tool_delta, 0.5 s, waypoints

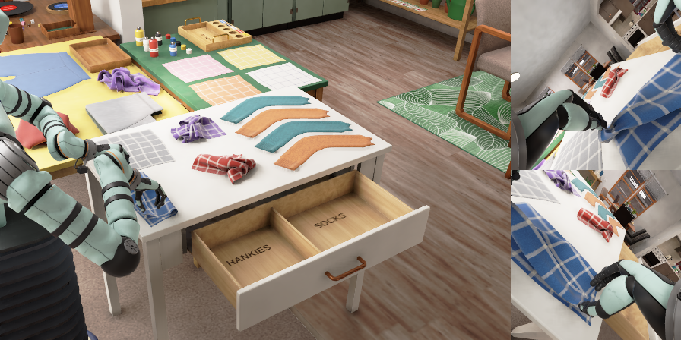R -283 962 1268, 1 100 0, 84 0 55, 30, tips 12 18 105, 18 61 106, 4 61 105. L -387 936 1429, 36 91 22, -76 42 -49, 0, tips 9 -39 104, 17 -36 103, 6 -45 107. Base. Camera 1853, 1 55 84, 100 -2 0

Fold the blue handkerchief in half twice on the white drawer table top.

R501501523501500500501t500500500i500501500m500500500 L500500500t508466481i497516490m498514492 B500500500
